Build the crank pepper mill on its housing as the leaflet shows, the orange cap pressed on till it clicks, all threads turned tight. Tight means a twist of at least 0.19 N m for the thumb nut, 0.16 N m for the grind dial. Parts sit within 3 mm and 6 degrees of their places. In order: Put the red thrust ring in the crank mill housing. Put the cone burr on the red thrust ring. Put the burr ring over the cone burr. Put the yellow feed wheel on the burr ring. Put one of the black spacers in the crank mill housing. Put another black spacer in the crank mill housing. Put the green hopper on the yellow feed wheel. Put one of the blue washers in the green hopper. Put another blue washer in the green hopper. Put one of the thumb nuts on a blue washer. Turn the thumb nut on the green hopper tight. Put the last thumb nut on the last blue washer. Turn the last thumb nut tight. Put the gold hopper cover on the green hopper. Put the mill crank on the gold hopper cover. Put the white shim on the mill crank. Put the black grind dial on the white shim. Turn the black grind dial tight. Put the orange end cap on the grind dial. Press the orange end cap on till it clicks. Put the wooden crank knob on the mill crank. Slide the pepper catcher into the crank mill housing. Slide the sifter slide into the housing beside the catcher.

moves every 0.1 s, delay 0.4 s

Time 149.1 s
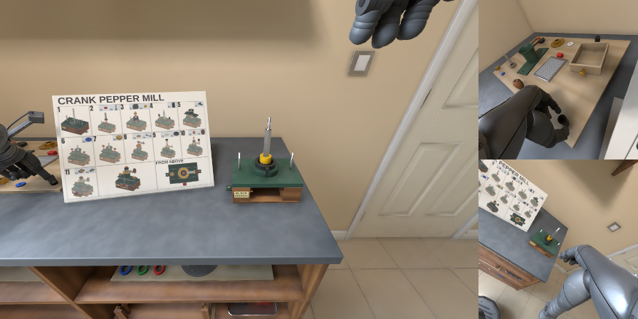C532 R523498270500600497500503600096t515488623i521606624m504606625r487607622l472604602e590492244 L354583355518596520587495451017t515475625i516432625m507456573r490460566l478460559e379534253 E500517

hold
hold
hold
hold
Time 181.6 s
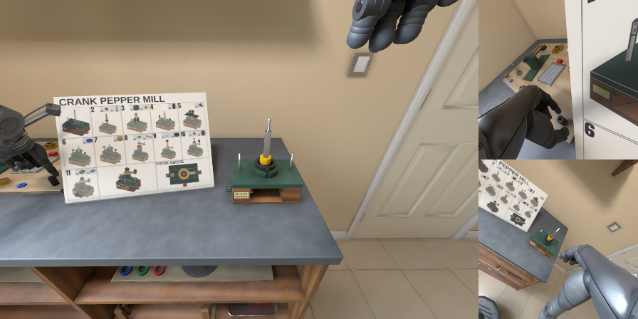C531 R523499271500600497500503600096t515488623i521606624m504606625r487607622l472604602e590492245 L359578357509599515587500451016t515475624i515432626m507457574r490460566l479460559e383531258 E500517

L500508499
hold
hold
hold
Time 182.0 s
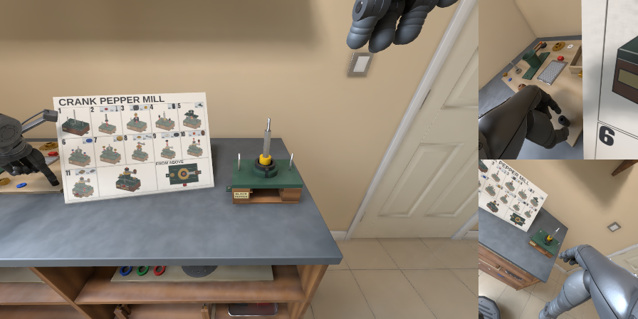C531 R523499271500600497500503600096t515488623i521606624m504606625r487607622l472604602e590492245 L356583357509599515587500450016t515475624i515432626m507457574r490460566l479460559e382533258 E500517

hold
Lt500495500i500506500
hold
Lt500495500i500507500
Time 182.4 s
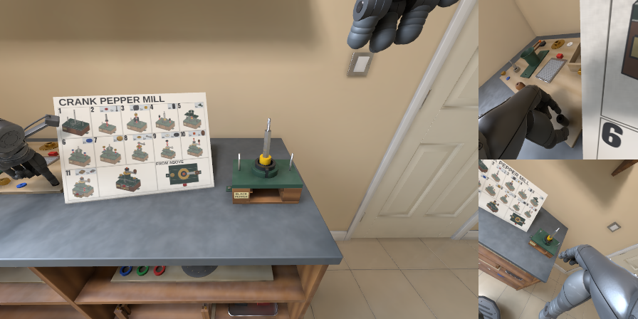C531 R523499271500600497500503600096t515488623i521606624m504606625r487607622l472604602e590492245 L355585357509598515587500450016t515475624i515432626m507457574r490460566l479460559e381534258 E500517

Lt500495500i501507500
Lt500496500i501507500
Lt500496500i501507500
Lt500496499i500505498
Lt501492497i501509496m500500498r500500498l500500499
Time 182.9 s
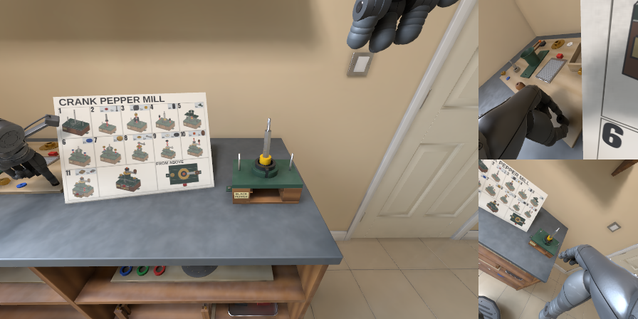C531 R523499271500600497500503600096t515488623i521606624m504606625r487607622l472604602e590492245 L355585357509598515587500450007t515470624i515439626m507457574r490460566l479460559e382534258 E500517

Lt501487496i502512495m500500497r500500497l500500497
Li502511496m500500497l501500497
L501494498i502512496m500500497r500500497
L502488497m500500497r500500497l501499498
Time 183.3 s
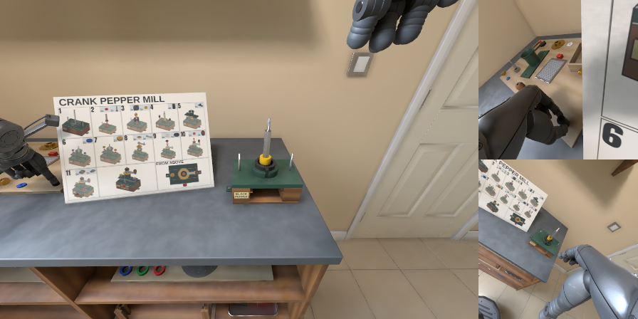C531 R523499271500600497500503600096t515488623i521606624m504606625r487607622l472604602e590492245 L355585357509598515587500450006t515470625i516442626m507457574r490460566l479460559e381534258 E500517

L503482489m500500497l500500498
L506479476m500500497r500500497l500500498
L509479461m500500497l500500498
L512481449m500500497r500499497l500499498
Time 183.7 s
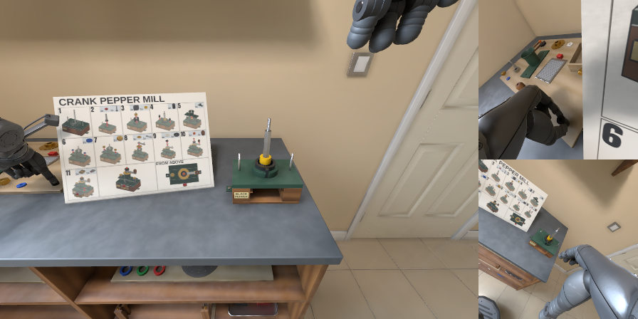C531 R523499271500600497500503600096t515488623i521606624m504606625r487607622l472604602e590492245 L355584357509598515587500450005t515469624i516442626m507457570r490460562l479460556e382534258 E500517

L513483443
L514484441m500500497r500499498l500499498e476524450
L514485442
L513485444
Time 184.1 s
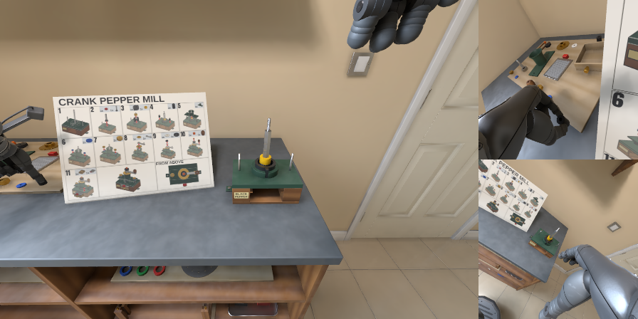C531 R523499271500600497500503600096t515488623i521606624m504606625r487607622l472604602e590492245 L358576344508598515587500451005t515469624i516442626m507456566r490460559l479460553e375532244 E500517

L512486450t502487496m500499499r500499499l500499499
L510489459
L507492473
L503496487t501488497r499498499
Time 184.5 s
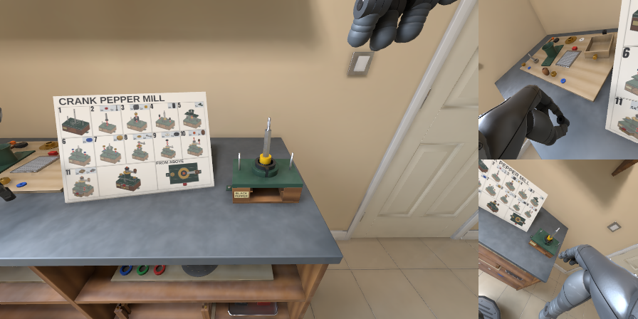C531 R523499271500600497500503600096t515488623i521606624m504606625r487607622l472604602e590492245 L363571324508598516587501451005t515469624i516442626m507456564r490459557l478459551e368539229 E500517

L501498496
hold
hold
hold
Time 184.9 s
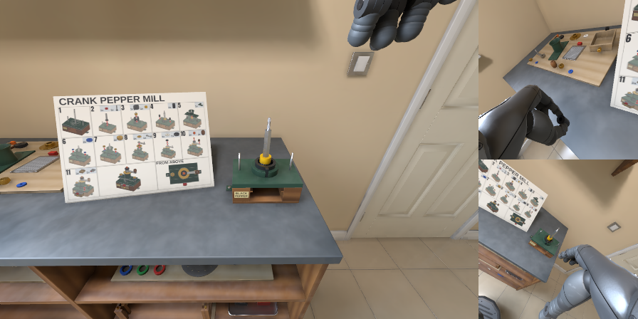C531 R523499271500600497500503600096t515488623i521606624m504606625r487607622l472604602e590492245 L366567310508598516587500451005t515468624i516442626m507455563r490458556l478458551e364553220 E500517

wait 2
L501499498
L501499497500501500500
L500499497
L500500497500501500500
L501500496500501500500
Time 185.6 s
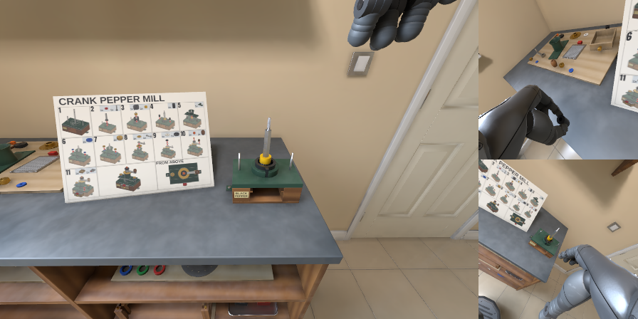C531 R523499271500600497500503600096t515488623i521606624m504606625r487607622l472604602e590492245 L366567309509598515587500451005t515468624i516442626m507455563r489457555l478458550e364553220 E500517

L502500496500502500500
L502500496500502500500
L503502497500503500500
L505502498500503500500
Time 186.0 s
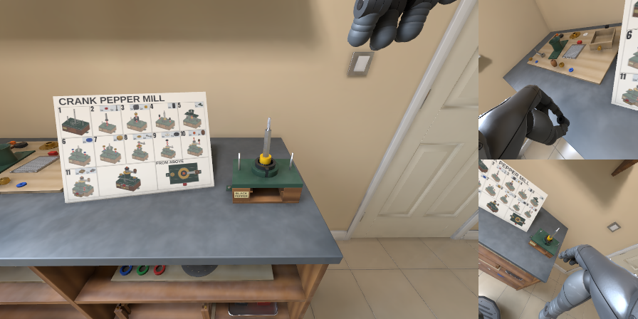C531 R523499271500600497500503600096t515488623i521606624m504606625r487607622l472604602e590492245 L365568309509599515586500450005t515468624i516442626m507455563r489457555l478458550e364554220 E500517

L506501499500504500500
L508501499500505500500
L509501500500506500500e500504499
L512500502500507500500e500503501
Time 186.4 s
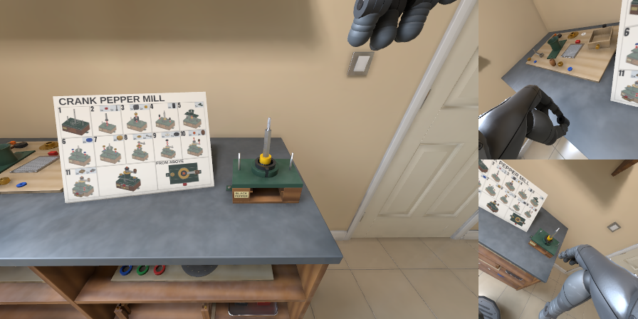C531 R523499271500600497500503600096t515488623i521606624m504606625r487607622l472604602e590492245 L366569307510598515585500447005t515468624i516442626m507455563r489457555l478458550e364557219 E500517

L512499503500506500500e500497500
L509499502500504500500e500499500
L506497501501503500500e500507505
L509499502500505500500e500520513
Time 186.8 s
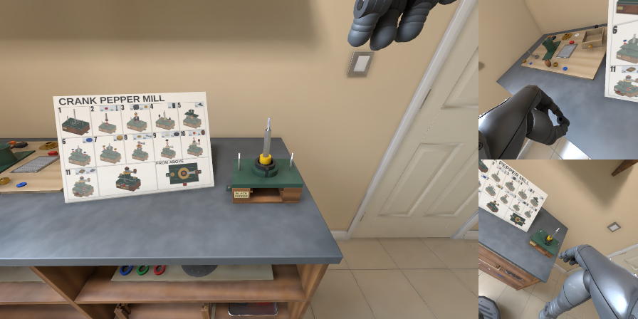C531 R523499271500600497500503600096t515488623i521606624m504606625r487607622l472604602e590492245 L369570307511598514581500441005t515468624i516442626m507455563r489457555l478458550e364559219 E500517

L516495507501508500500e502524522
L526493511500513501500e503521528
L534489515500516501500e504517533
L539486517500518502500e505510534
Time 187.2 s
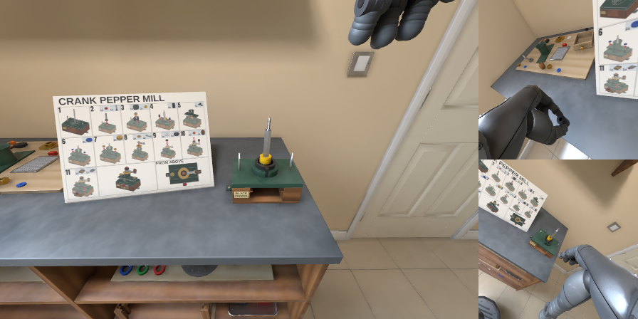C531 R523498271500600497500503600096t515488623i521606624m504606625r487607622l472604602e590492245 L372570308511599513578499437005t515468624i516442626m507455563r489457555l478458550e364558219 E500517

L538483516500517501500e505502531
L531482511501514501500e504494521
L523485506500511500500e503494515
L523483505501511500500e503492513
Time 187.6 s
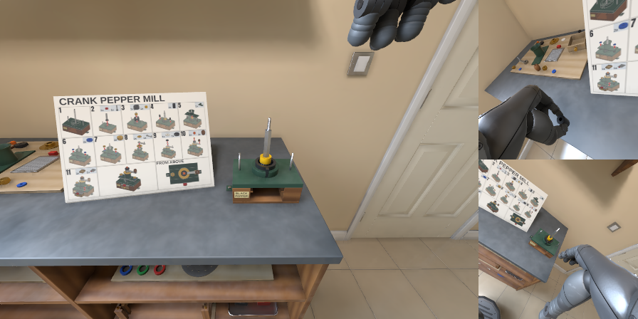C531 R523499271500600497500503600096t515488623i521606624m504606625r487607622l472604602e590492245 L376570309513598512572499431005t515468624i516442626m507455563r489457555l478458550e364565224 E500517

L523482505501511499500e503489512
L522481504501511499500e503488511
L521481503500510500500e503487511
L520482502500509500500e503486509
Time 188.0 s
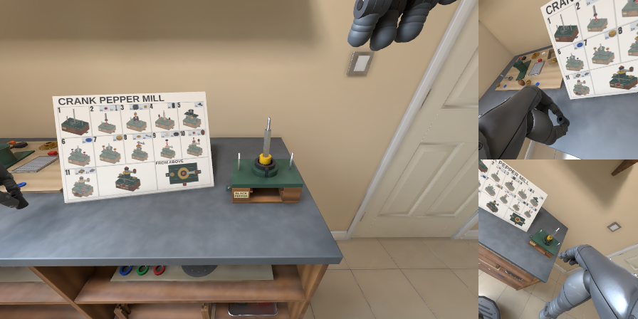C531 R523499271500600497500503600096t515488623i521606624m504606625r487607622l472604602e590492245 L389563314514599509555500417005t515468624i516442626m507455563r489457555l478458550e366564236 E500517

L518482500500508500500e503485507
L516482499500507500500e503487507
L515483499500507500500e503489507
L513485499500506500500e502488504
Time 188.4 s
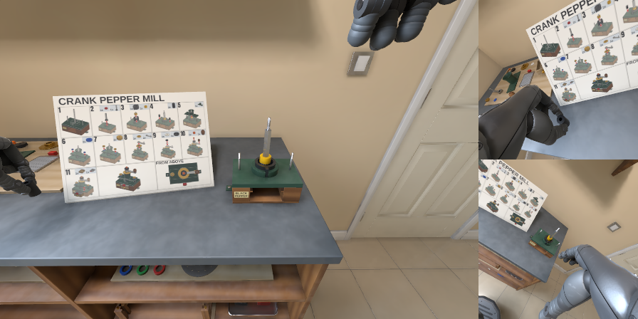C532 R523498271500600497500503600096t515488623i521606624m504606625r487607622l472604602e590492245 L398556316516599507543500410005t515468624i516442626m507455563r489457555l478458550e368558240 E500517

L511486498501505500500e502488502
L510487497501504500500e501489501
L509488497500503499500e501491501
L507490498500503500500e501492502
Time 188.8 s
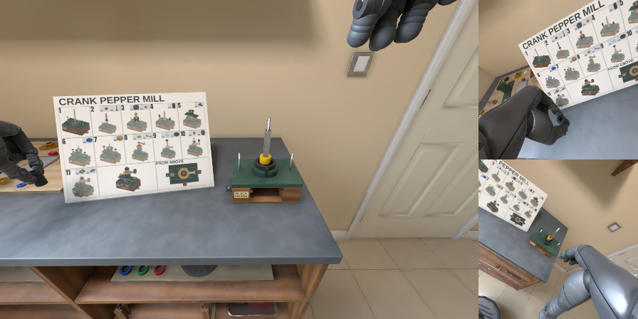C531 R523499271500600497500503600096t515488623i521606624m504606625r487607622l472604602e590492245 L403550317516599505533500406005t515468624i516442626m507455563r489457555l478458550e369553243 E500517

L505492498500502500500e501494501
L504494498500502500500e501497501
Le500498500
hold
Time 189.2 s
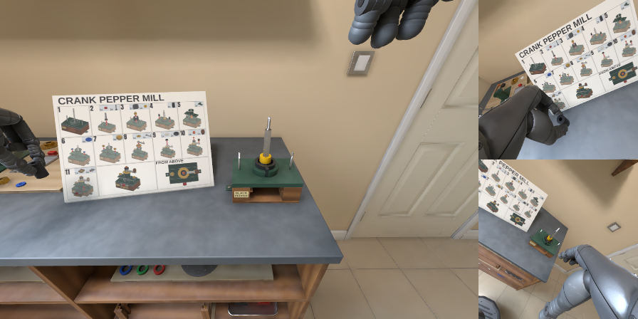C532 R523498270500600497500503600096t515488623i521606624m504606625r487607622l472604602e590492245 L407546316517598505529500404005t515468624i516442626m507455563r489457555l478458550e369550243 E500517

hold
hold
L513499504500501500500
L526499509500502500500
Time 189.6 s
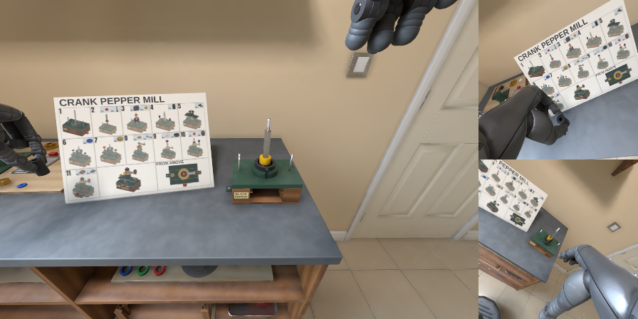C531 R523499271500600497500503600096t515488623i521606624m504606625r487607622l472604602e590492245 L408545316517598504526500404005t515468624i516442626m507455563r489457555l478458550e370549244 E500517

L541500516500503501500
L547500519500503501500e516489530
L553501522500504500500e521487533
L554500522501504500500e524488534
L555500522501504500500e527490535
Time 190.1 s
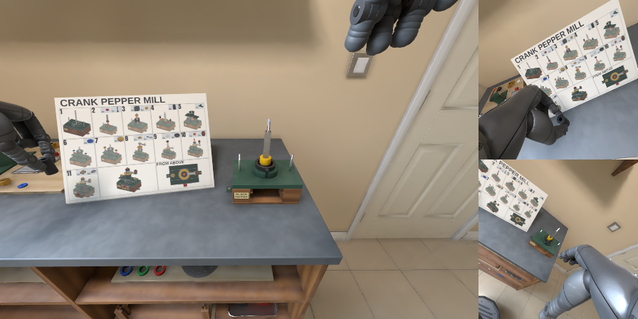C531 R523499271500600497500503600096t515488623i521606624m504606625r487607622l472604602e590493245 L412545318517598504525500403005t515468624i516442626m507455563r489457555l478458550e371548247 E500517

L554501521501504500500e529491534
L554501522500505500500e532491533
L554501522500505500500e534490531
L554500522500504500500
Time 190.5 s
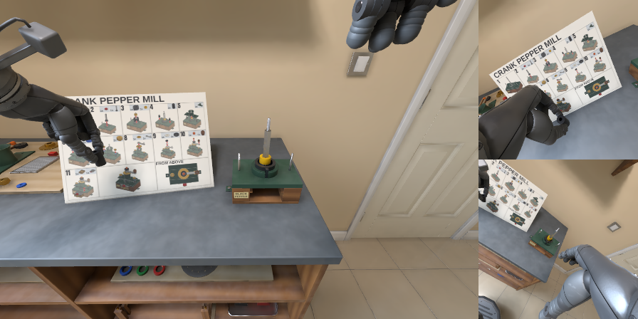C531 R523499271500600497500503600096t515488623i521606624m504606625r487607622l472604602e590492245 L434545327517599503519500402005t515468624i516442626m507455563r489457555l478458550e382542263 E500517

L554501521501504500500
L553501521501504500500
L553501522501504499500
L553501522500504499500
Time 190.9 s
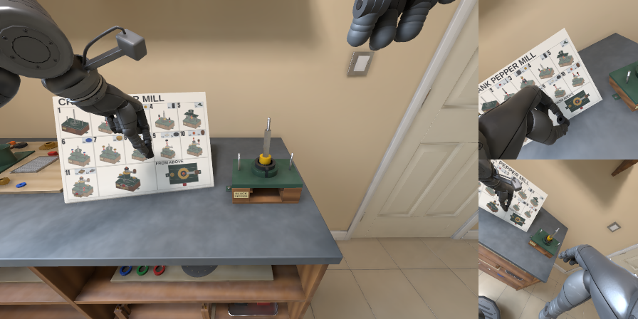C531 R523499271500600497500503600096t515488623i521606624m504606625r487607622l472604602e589492245 L453546335517599502514500401005t515468624i516442626m507455563r489457555l478458550e392539272 E500517

L553501521500504500500
L552502521501504500500e546493515
L548504519501504500500
L537507515
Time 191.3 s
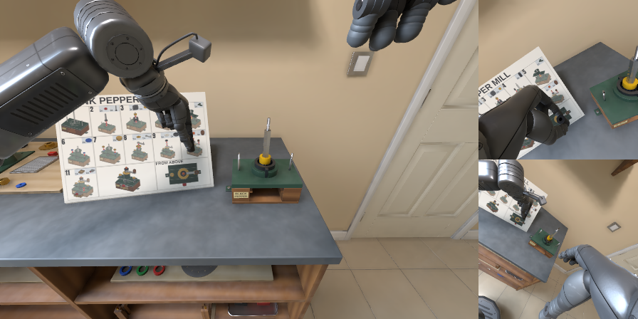C531 R523499271500600497500503600096t515488623i521606624m504606625r487607622l472604602e589492245 L474547344517599501508500400005t515468624i516442626m507455563r489457555l478458550e408537283 E500517

L525511509501502500500
L511508505
L503502501
hold
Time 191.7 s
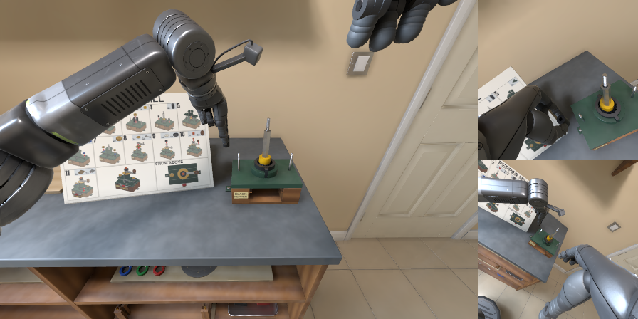C531 R523499271500600497500503600096t515488623i521606624m504606625r487607622l472604602e589492245 L494548353517599500503499400005t515468624i516442626m507455563r489457555l478458550e426535289 E500517

hold
hold
hold
hold
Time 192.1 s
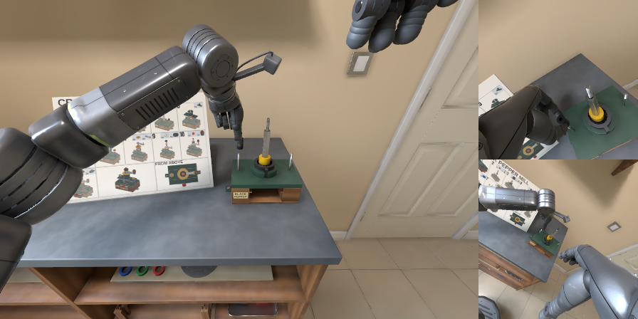C531 R523499271500600497500503600096t515488623i521606624m504606625r487607622l472604602e589492244 L501552356517599500501500400005t515468624i516442626m507455563r489457555l478458550e432536291 E500517

L498499499
Lt501487496i502511496
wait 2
L499500499
L499501499
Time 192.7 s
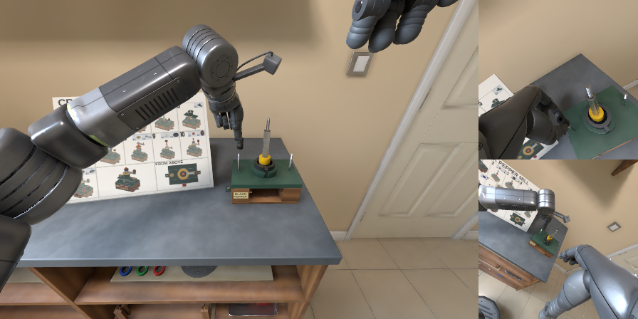C531 R523499271500600497500503600096t515488623i521606624m504606625r487607622l472604602e589492245 L501552356517599500501500400005t515468624i516442626m507455563r489457555l478458550e431536291 E500517

L499503499
L499504499499500499500
L498505499
L498504499
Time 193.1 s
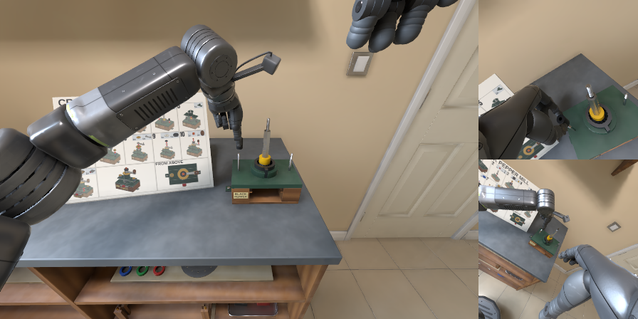C531 R523499271500600497500503600096t515488623i521606624m504606625r487607622l472604602e589492245 L500552356517599500501500400005t515468624i516441626m507455563r489457555l478458550e431536291 E500517

L498504499
L499503499
L499503499
L500503499
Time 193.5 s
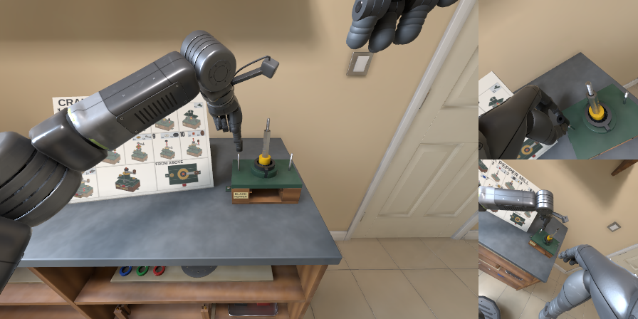C531 R523499271500600497500503600096t515488623i521606624m504606625r487607622l472604602e589492245 L500554356517598499501499400005t515468624i516441626m507455563r489457555l478458550e431537291 E500517

L500503499
L500503499
L500503499
hold
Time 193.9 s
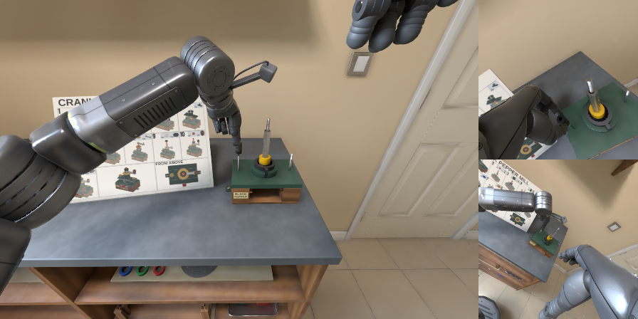C531 R523499271500600497500503600096t515488623i521606624m504606625r487607622l472604602e589492245 L500556356518598499501499400005t515468624i516441626m507455563r489457555l478458550e430538292 E500517

L500500499
hold
hold
L499507499
